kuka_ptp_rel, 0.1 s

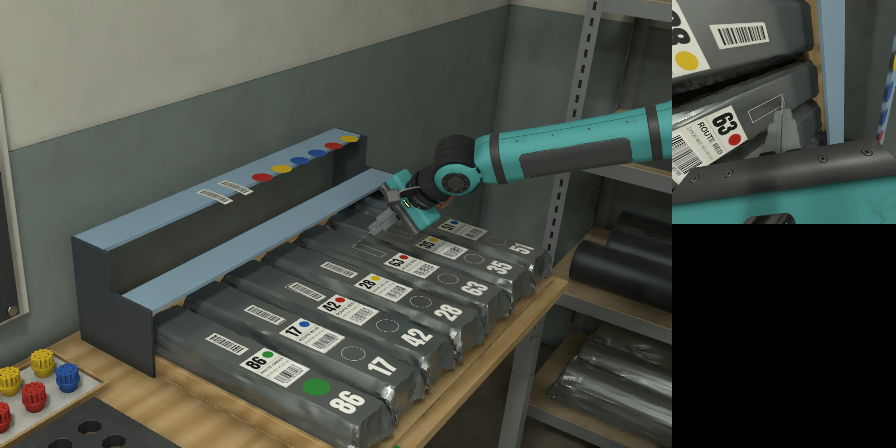R joints -1 3 106 -23 33 124, 812 -34 122, 63 -20 -75, 71 -23 67, 0. Camera 509 1312 782, 25 -87 -43, -95 -30 5

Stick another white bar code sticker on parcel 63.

PTP_REL {A1 0.18, A2 0.60, A3 -0.54, A4 1.82, A5 2.16, A6 -1.36}
